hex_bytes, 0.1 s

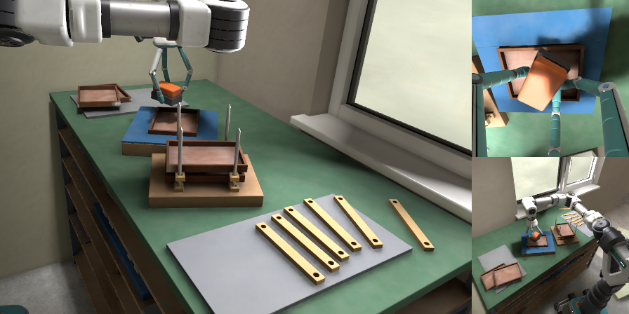R -158 374 1130, 9 99 -8, 51 2 86, 35, tips 0 -42 198, 5 14 194, -3 14 193. Base. Camera 1290, 4 44 90, 100 -8 0

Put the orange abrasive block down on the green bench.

7168B28228157E6862E23800800800800800800800800800800800800
